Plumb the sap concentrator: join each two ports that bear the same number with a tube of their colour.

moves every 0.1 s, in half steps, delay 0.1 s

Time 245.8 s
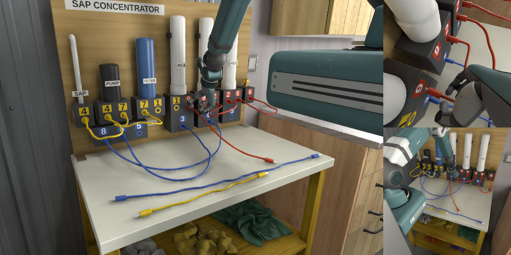C518 R503565494428568515568564537010t517528607i518562609m507545563e545443423

R500500500m500500506
Rm500500506
Rt501505501i501495500m500499507
R498500501
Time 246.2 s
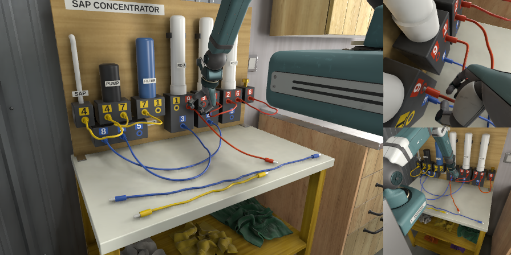C518 R503565494428568515568564537007t517531606i518562608m507544571e545443423

R497500503t500504500i500495499
Ri501495500
R499500503i501495500
R499500503t500501500i501495500
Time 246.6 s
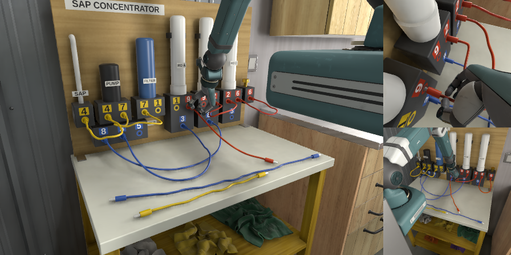C518 R502565494428568515568564537000t517536606i519556608m507543574e545443423

R498500505t500502500i500495499
R496498506t500503500i500495499
R493498509t500504500i500495499
R491498515i500499500
